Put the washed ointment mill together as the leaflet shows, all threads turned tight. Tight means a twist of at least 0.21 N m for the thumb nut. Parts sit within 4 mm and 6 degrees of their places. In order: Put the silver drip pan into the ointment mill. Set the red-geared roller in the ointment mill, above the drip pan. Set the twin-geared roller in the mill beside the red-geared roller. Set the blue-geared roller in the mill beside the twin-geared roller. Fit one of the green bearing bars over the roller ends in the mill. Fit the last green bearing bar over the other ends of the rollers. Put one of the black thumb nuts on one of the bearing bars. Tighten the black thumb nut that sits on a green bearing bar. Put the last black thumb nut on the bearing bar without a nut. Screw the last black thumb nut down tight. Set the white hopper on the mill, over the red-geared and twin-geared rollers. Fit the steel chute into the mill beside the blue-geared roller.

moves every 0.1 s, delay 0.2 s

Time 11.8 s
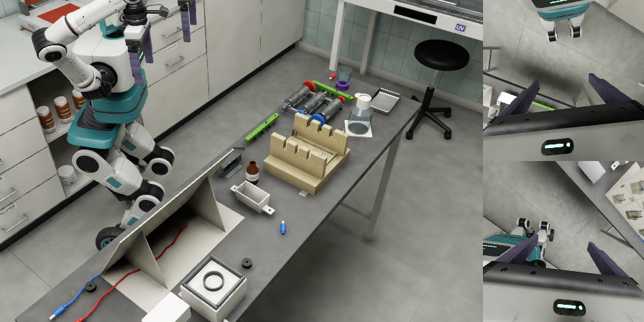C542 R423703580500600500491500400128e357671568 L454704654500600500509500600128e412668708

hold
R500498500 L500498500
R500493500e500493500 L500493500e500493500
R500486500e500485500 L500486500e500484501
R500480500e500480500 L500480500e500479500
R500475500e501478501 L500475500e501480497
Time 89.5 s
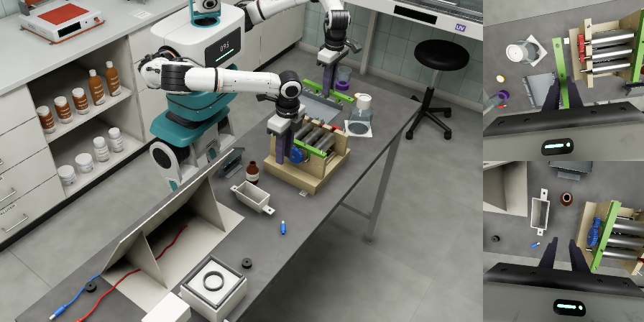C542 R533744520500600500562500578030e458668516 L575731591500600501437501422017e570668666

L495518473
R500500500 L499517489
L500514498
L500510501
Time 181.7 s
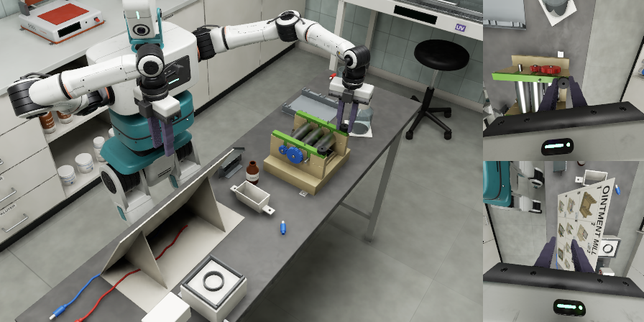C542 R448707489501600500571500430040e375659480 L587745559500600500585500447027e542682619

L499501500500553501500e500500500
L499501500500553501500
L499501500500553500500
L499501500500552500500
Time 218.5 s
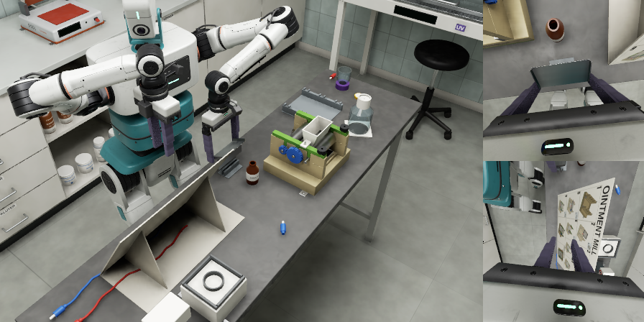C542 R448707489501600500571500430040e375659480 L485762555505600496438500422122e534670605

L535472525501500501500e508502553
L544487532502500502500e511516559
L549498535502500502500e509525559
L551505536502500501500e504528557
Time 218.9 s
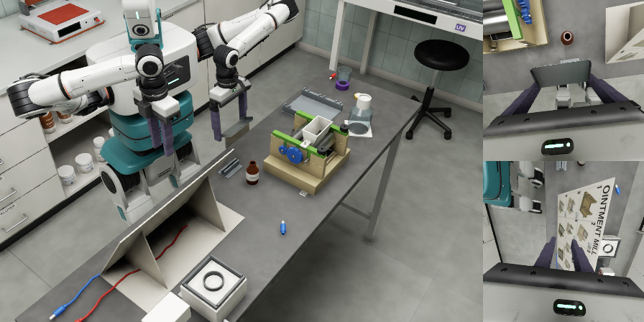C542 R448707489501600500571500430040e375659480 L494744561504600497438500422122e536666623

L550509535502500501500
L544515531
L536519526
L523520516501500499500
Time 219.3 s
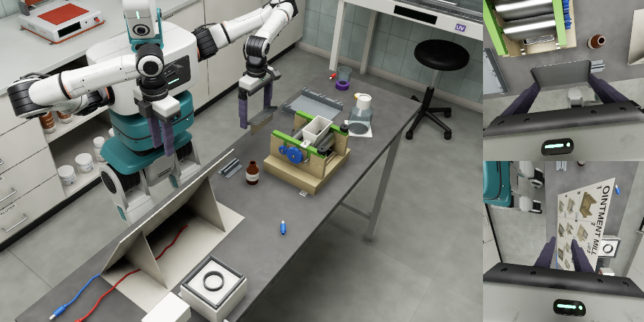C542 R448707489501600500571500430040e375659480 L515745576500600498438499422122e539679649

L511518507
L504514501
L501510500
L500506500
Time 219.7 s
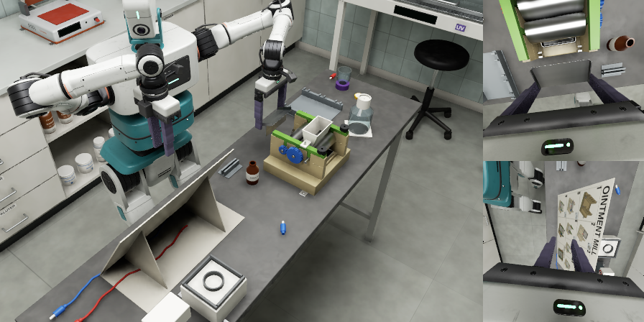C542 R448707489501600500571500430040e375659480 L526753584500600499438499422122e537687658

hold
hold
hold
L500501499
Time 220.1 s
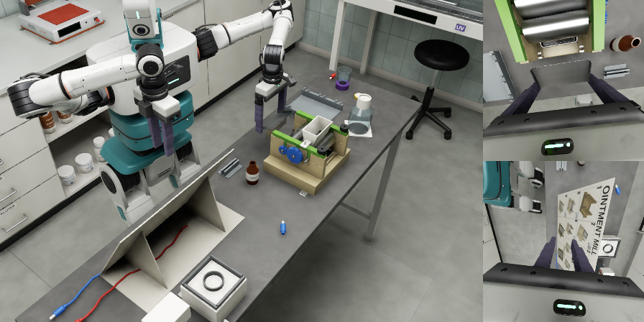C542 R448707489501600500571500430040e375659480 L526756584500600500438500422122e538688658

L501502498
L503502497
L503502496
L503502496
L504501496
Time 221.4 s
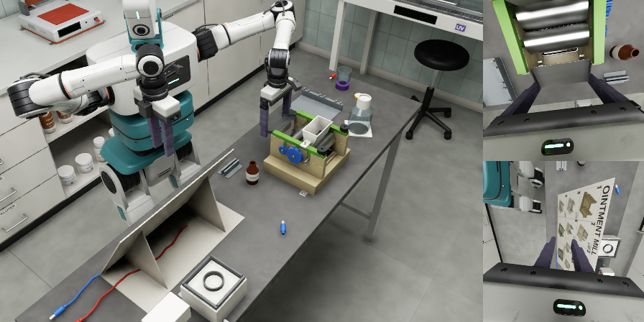C542 R448707489501600500571500430040e375659480 L531757579500600500438500421122e539687654

L504500497e500495497
L504501497
L504500497
L504501497
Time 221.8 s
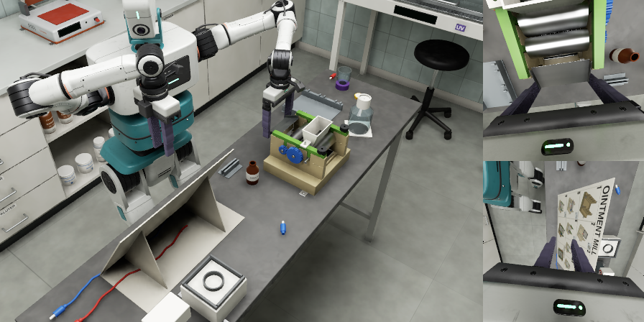C542 R448707489501600500571500430040e375659480 L533757578500600500438500421122e539686653

L504503497
L502504498
L501505500
L500505500
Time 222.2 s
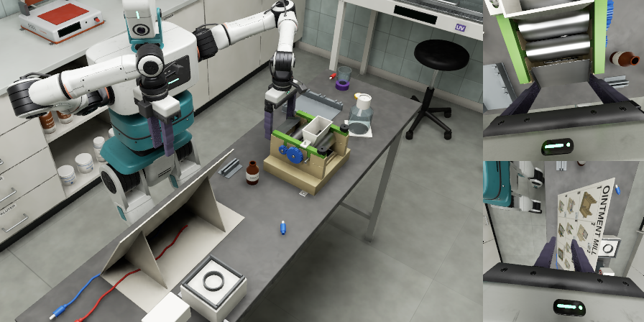C542 R448707489501600500571500430040e375659480 L534758577500600500438500421122e540686652

L500505500
L500505500
L500505500
L500505500
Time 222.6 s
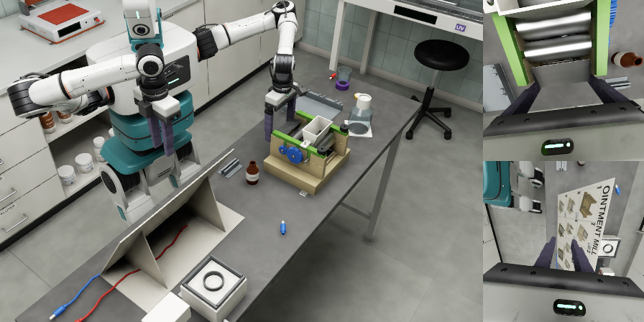C542 R448707489501600500571500430040e375659480 L534761577500600500438500421122e540687651

L500505500
L500505500
L499505500
L499505501
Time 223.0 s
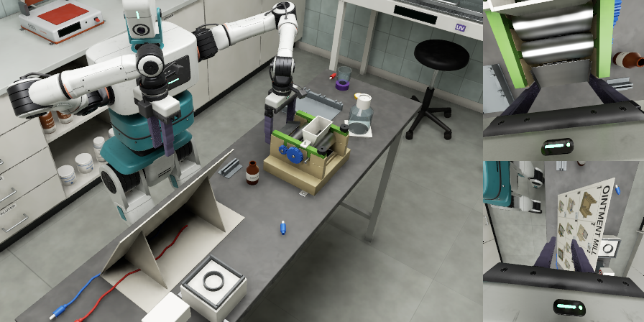C542 R448707489501600500571500430040e375659480 L534763577500600500438500421122e540687651

L499505501
L499504501
L499503501
L499503501
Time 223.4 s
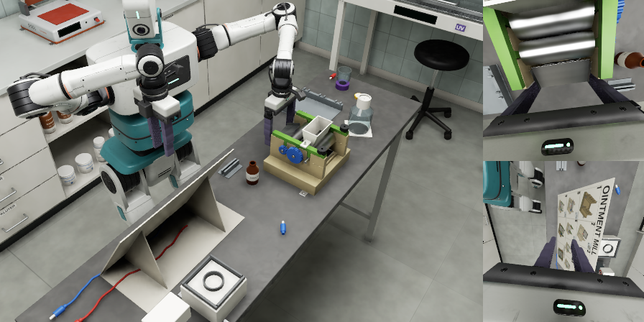C542 R448707489501600500571500430040e375659480 L534765577501600500438500421122e540688651

hold
hold
L500500500500500500500
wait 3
L500500500500500500510
hold
hold
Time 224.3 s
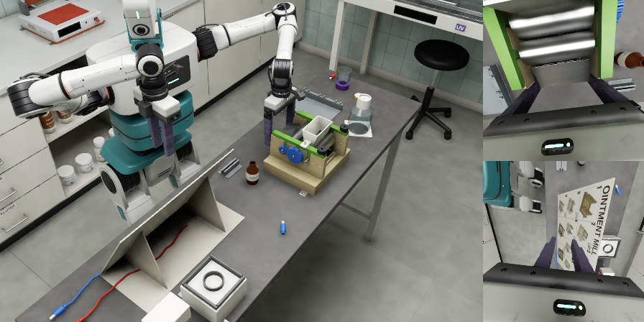C542 R448707489501600500571500430040e375659480 L534765577501600499438500422122e540688651

hold
hold
hold
L496500503500500501500
L492500505
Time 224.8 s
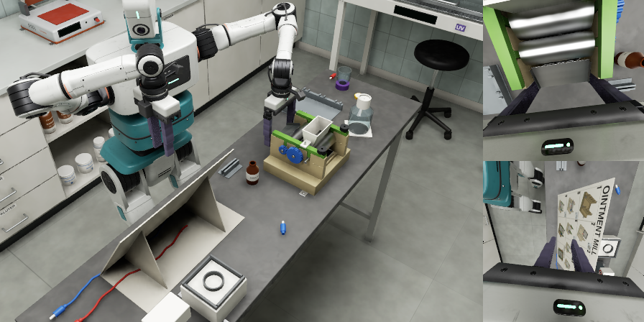C542 R448707489501600500571500430040e375659480 L534765577501600499438500422128e540688651

L490497506
L491492506
L493481505501500501500
L496468503
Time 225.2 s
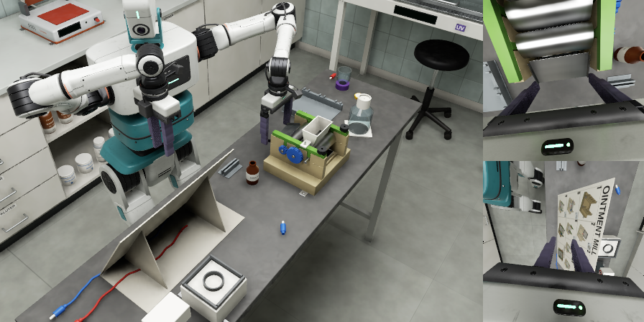C542 R448707489501600500571500430040e375659480 L531764579501600499438500422128e540689653

L499455501
L501447500500500500500e496482499
L501443500e496480496
L501443500e496480495
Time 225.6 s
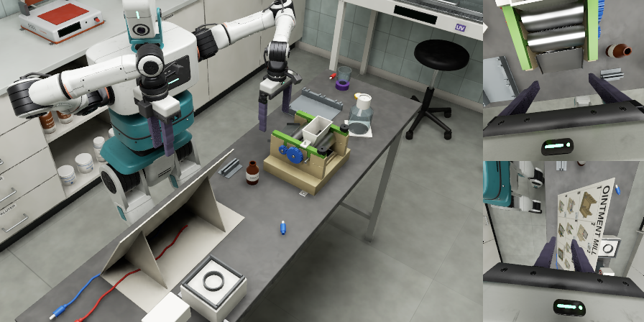C542 R448707489501600500571500430040e375659480 L530748580500600500438500421128e539686655

L501449501e496481493
L501456500e496482493
L501469500
L500481500
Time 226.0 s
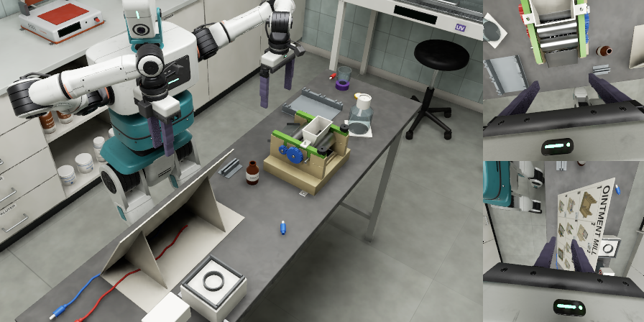C542 R448707489501600500571500430040e375659480 L530725580500600499438499421128e537677653

L500491500
hold
hold
hold
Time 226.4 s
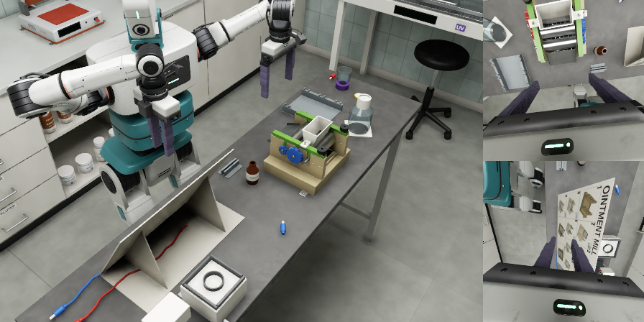C542 R448707489501600500571500430040e375659480 L530717580500600500438500422128e536673651

hold
hold
hold
hold
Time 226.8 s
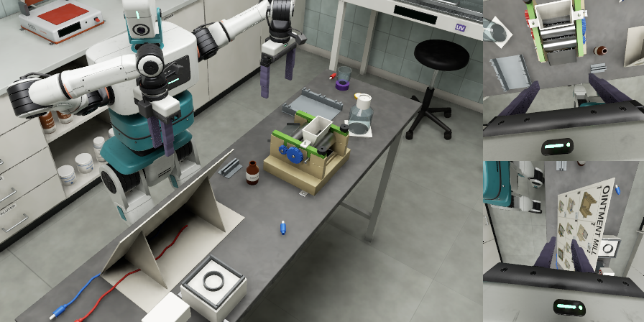C542 R448707489501600500571500430040e375659480 L530717580500600500438500421128e536673651

hold
hold
hold
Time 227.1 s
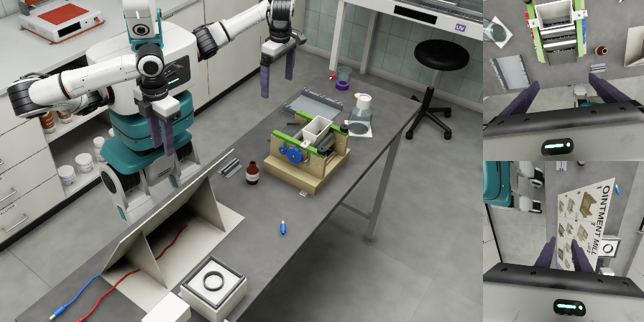C542 R448707489501600500571500430040e375659480 L530717580500600500438500421128e536673651

hold
hold
hold
hold
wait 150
done
